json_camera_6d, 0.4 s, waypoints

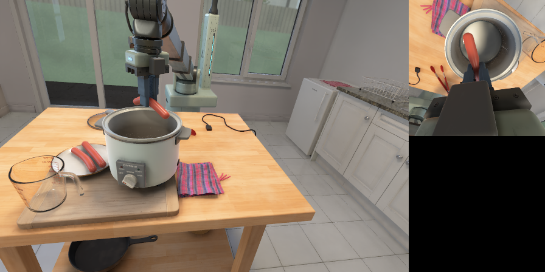R -148 -95 567, -11 87 48, -66 29 -69, 14. Camera 1343, 11 -87 -48
{"arm": {"position": [-0.148, -0.095, 0.567], "rotation": [0.744, 0.392, -0.542, -0.659, 0.292, -0.694], "gripper": 0.014}}

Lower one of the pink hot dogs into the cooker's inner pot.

{"arm": {"position": [-0.137, -0.093, 0.570], "rotation": [0.744, 0.390, -0.543, -0.659, 0.294, -0.692], "gripper": 0.012}}
